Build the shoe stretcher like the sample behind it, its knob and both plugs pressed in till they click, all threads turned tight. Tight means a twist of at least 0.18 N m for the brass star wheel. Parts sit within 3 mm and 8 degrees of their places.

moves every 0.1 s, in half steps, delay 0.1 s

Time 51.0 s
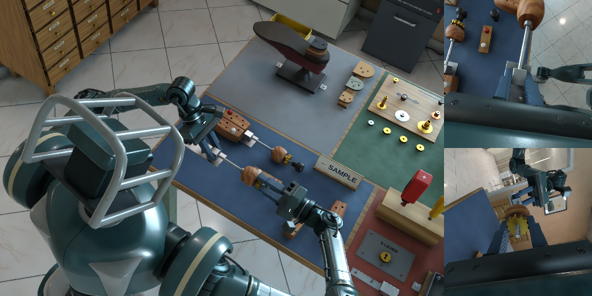C555 R539778420419498559505400504034e576756316 L513781440546582466440500420022e422772471

hold
hold
hold
hold
R500500500525500481500
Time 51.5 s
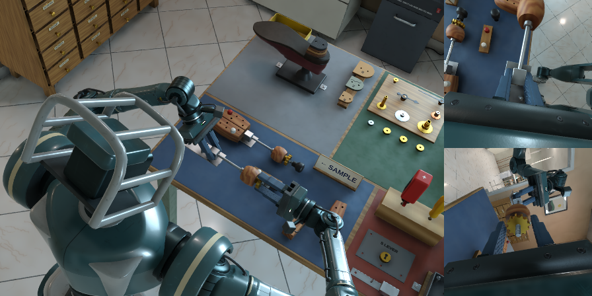C555 R539778420419499559505400504046e576756316 L513781440546582466441500420022e422771471

R503500499562500456500
R503500497583500437500
R501500498588500433500
R500500500588498433500
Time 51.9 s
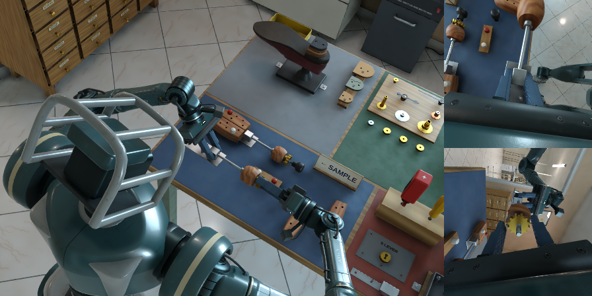C555 R540778420419498559472413460046e575757315 L513781440546582466441500420022e422771471

R500500500588498433500
R498500499589500431500
R498500499588500433500
R500500500588500433500
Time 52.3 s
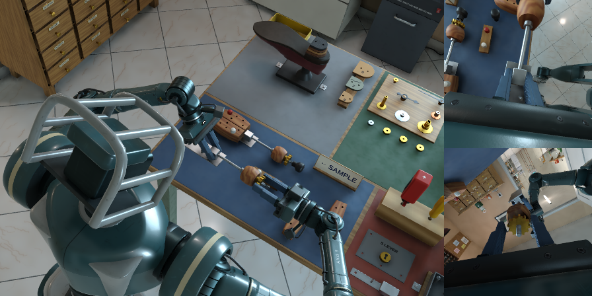C555 R540778420419498559442486420046e574761315 L513781440546582466441500420022e422771471

R500500500588500433500
R498500499588500433500
R497500501588498433500
R499500502588500433500
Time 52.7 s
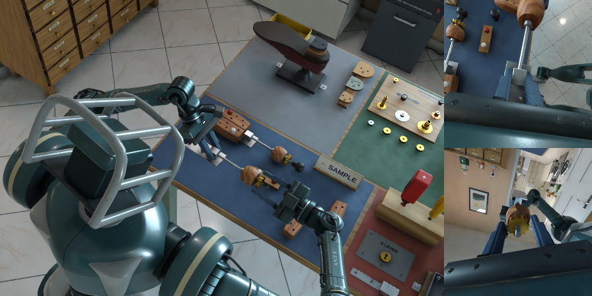C555 R540778420419498559450555433046e573764314 L513781440546582466441500420022e422771471

R500498500590500434500
R498498499588500433500
R498500499588500433500
R498500499588498433500
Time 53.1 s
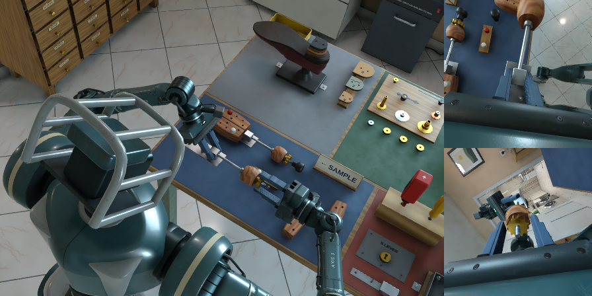C555 R540778420419498559490599489046e571769314 L513781440546582466441500420022e422771471

R500500500588500433500
R499500502590500434500
R497500501590500434500
R499500502588500433500
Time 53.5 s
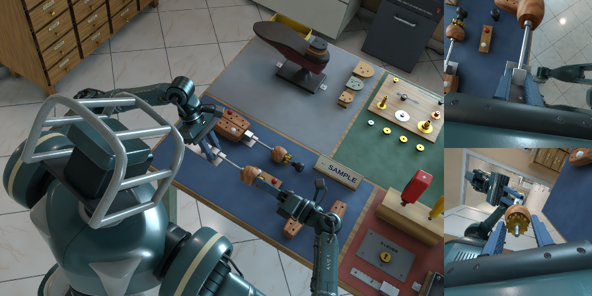C555 R540778420419498559535578551046e567776314 L513781440546582466441500420022e422771471

R498500499588498433500
R498500499588498435500
R499498502590500434500
R499500502588500433500
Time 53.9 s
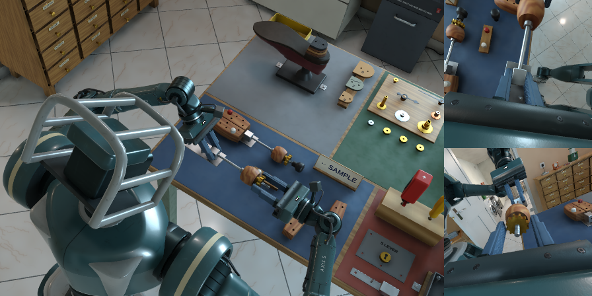C555 R540778420419498559558507581046e562785316 L513781440546582466441500420022e422771471

R498500499588500433500
R498498499590500436500
R498498499588498435500
R499500502588500433500
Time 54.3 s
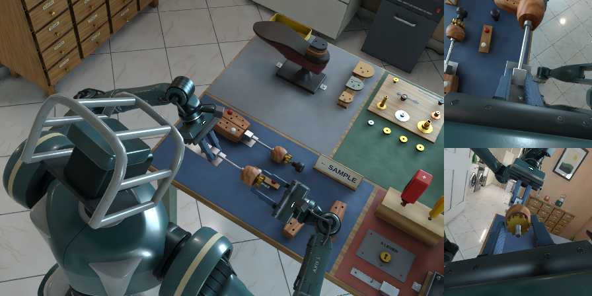C555 R540778420419498559544432558046e555794320 L513781440546582466441500420022e422771471

R499500502588500433500
R498500499566500451500
R498498499531500477500
hold
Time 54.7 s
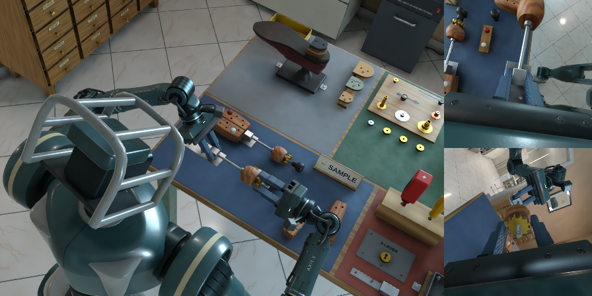C555 R540778420419499559510401511046e549800325 L513781440546582466441500420022e422771471

hold
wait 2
R502498501
hold
hold
